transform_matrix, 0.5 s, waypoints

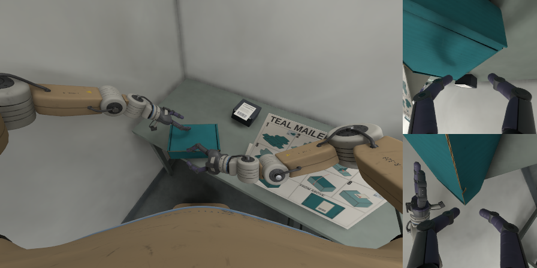R 326 48 96, 37 82 -43, -74 -1 -67, 37, tips 0 -27 146, 0 26 147. L 501 80 108, 26 -68 -69, 88 46 -12, 68, tips 0 43 146, 0 -41 147. Base. Head 0 55. Camera 89 0 604, 57 0 -82, 0 -100 0
right matrix: 0.556 -0.743 0.373 0.326 -0.566 -0.009 0.824 0.048 -0.609 -0.669 -0.426 0.096; gripper: 0.037; thumb: 0.000 -0.027 0.146; index: 0.000 0.026 0.147
left matrix: -0.397 0.881 0.257 0.501 0.578 0.457 -0.676 0.080 -0.713 -0.119 -0.691 0.108; gripper: 0.068; thumb: 0.000 0.043 0.146; index: 0.000 -0.041 0.147
base: 0.000 0.000 0.000
head: -0.001 0.961

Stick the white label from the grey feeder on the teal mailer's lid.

right matrix: 0.555 -0.743 0.373 0.327 -0.566 -0.009 0.824 0.048 -0.609 -0.669 -0.425 0.096; gripper: 0.038; thumb: 0.000 -0.028 0.146
left matrix: -0.175 0.972 0.155 0.514 0.701 0.234 -0.673 0.062 -0.691 -0.010 -0.723 0.132; gripper: 0.039; thumb: 0.000 0.033 0.146; index: 0.000 -0.030 0.146
